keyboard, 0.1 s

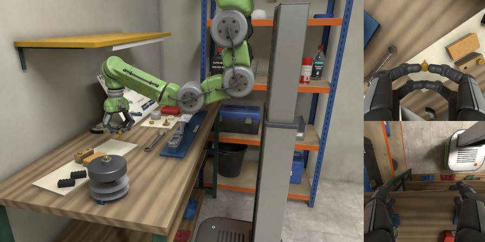R 275 422 1605, 0 100 0, -25 0 -97, 126, tips 18 -74 147, 18 74 147, -18 74 147, -18 -74 147. L -256 410 989, -1 100 0, -88 -1 -47, 10, tips 18 13 130, 18 -13 130, -18 -5 130, -18 6 130. Base. Camera 505, 0 35 94, 100 1 0

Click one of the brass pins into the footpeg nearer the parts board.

L> d19 r1 w6 q9 x10
